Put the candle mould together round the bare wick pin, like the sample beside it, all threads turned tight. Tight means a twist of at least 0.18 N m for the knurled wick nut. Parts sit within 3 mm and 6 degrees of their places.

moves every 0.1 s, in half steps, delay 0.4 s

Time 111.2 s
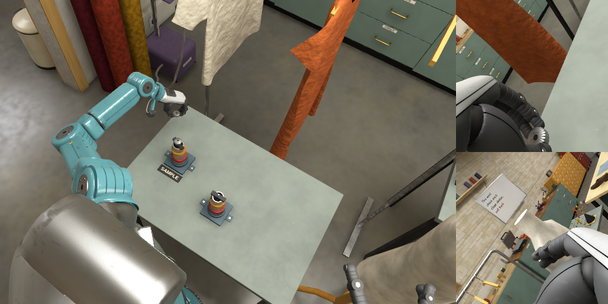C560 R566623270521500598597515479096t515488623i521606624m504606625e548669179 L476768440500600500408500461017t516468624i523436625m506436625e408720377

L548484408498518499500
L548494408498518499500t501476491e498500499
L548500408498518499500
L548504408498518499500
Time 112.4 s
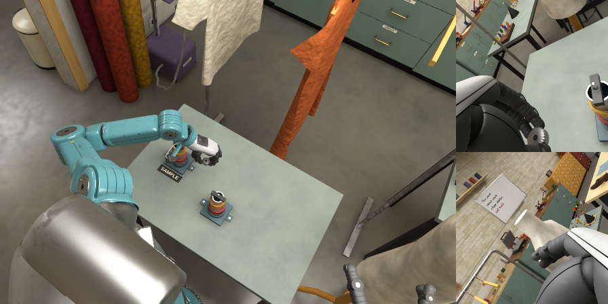C560 R566623270521500598597515479096t515488623i521606624m504606625e548669179 L506758381499600500400499498017t515468624i524437625m506436625e412722378

L510534478
L501524496
Lt503479492
L500500500i498510496m500510496
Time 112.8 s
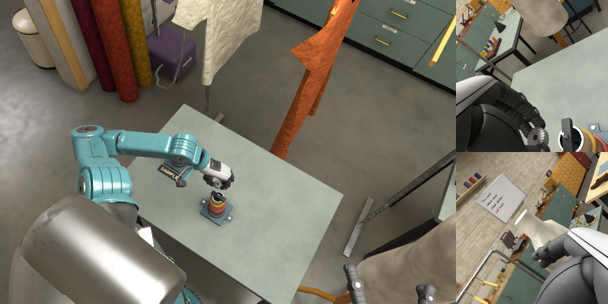C560 R566623270521500598597515479096t515488623i521606624m504606625e548669179 L514761363500600500400500505017t514468623i524437625m506436625e422727380

Lt502480493
L500500500
L497502500498500499500
L496504499t503478492i498511497m500511496
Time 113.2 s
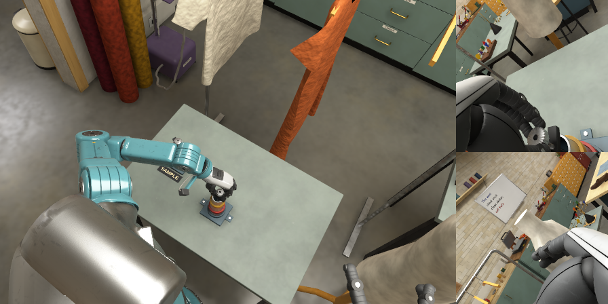C560 R566623270521500598597515479096t515488623i521606624m504606625e548669179 L515765362499600500400499506017t515468624i524437625m506436625e421728379

L496506499498500499500
L497508500
L498510499
L500510500
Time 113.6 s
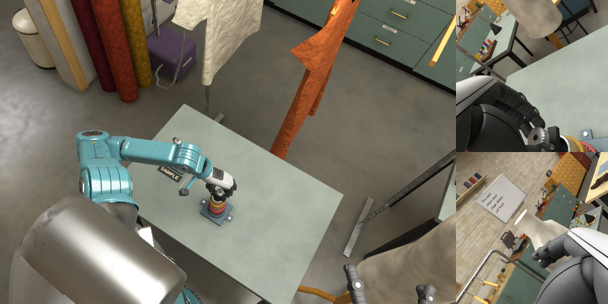C560 R566623270521500598597515479096t515488623i521606624m504606625e548669179 L515766362500600500400500506017t515468624i524437625m506436625e420728378

L500510500t502480492
L500510500
Lt503481493i498510496m499510496
Lt503480493
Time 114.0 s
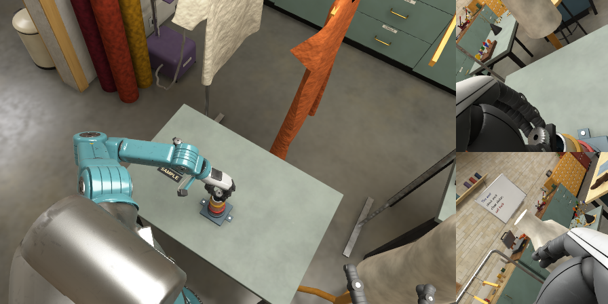C560 R566623270521500598597515479096t515488623i521606624m504606625e548669179 L514768362500600499400500506017t515468624i524437625m507436625e420728377

Lt503479493
Lt503477491i498511496m500511495
L498500493t502481494i498508498m500508497
L492500465t501494498i499503499m500503499
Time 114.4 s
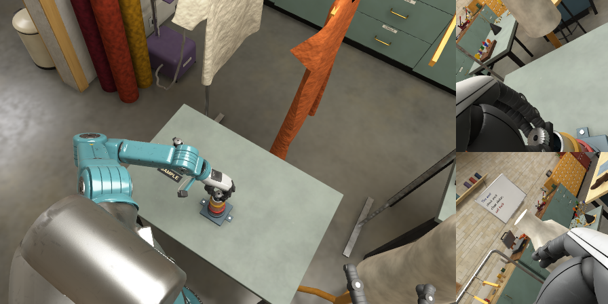C560 R566623270521500598597515479096t515488623i521606624m504606625e548669179 L514769362501600499400501506017t515469624i524437624m506436625e419729377

L488500442t500501500i500499500m499500500
L504500457m500502499
L526498506502500501500i501497501
L530500555t500504501i500498501
L521502583m501499501
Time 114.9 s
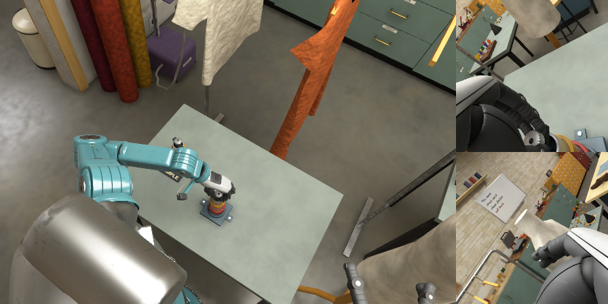C560 R566624271521500598597515479096t515488623i521606624m504606625e548669179 L513769356500600499400500506012t515464622i523440624m506435625e419731375

L499500578501500498500e487472520
L483498556t489493499i500499500
L471502495t495495499
L469500447t499499500
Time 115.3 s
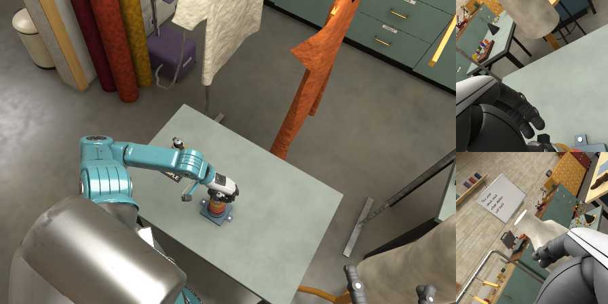C560 R566623270521500598597515479096t515488623i521606624m504606625e548669179 L517769363499600499400499506027t526478625i524436625m506435625e423729378

L481500421
L495502417
L513502449i500505499
L530498501i500501500m500504498
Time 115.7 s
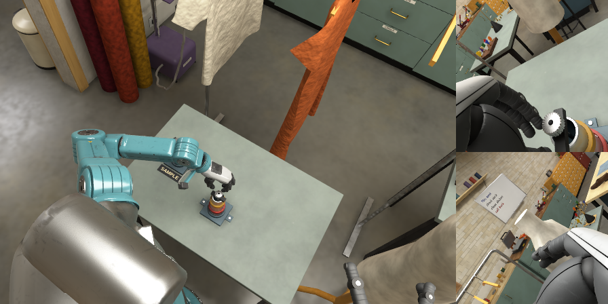C560 R566623271521500598597515479096t515488623i521606624m504606625e548669179 L513769365501600500400501505024t514472624i524429626m506435625e417728377

L531500551m500501499
L521500579
L500500577
L485498557t492491499m500500501
